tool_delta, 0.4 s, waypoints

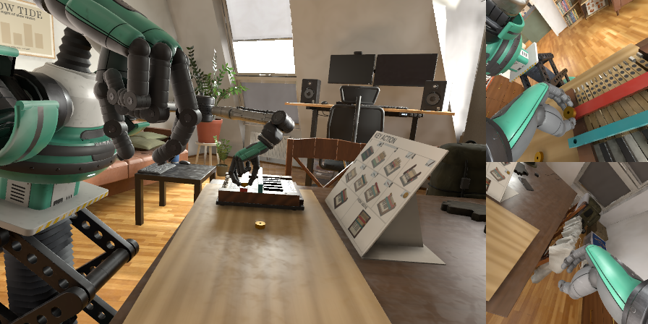R -87 49 289, 1 100 0, 99 -1 -14, 22, tips 15 28 124, 24 65 125, 6 65 125, -10 40 66, -22 39 59. L 19 261 979, -1 100 1, 100 1 6, 21, tips 15 -29 124, 24 -65 126, 6 -65 125, -10 -43 56, -22 -42 51. Base. Camera 352, 1 20 98, 100 -5 0

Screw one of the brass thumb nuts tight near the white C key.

R500500500t500500500i500500500r500500500l500500500 L503500499499499436506t501503500i500496500m500496500r500501501l500500500 B500500500
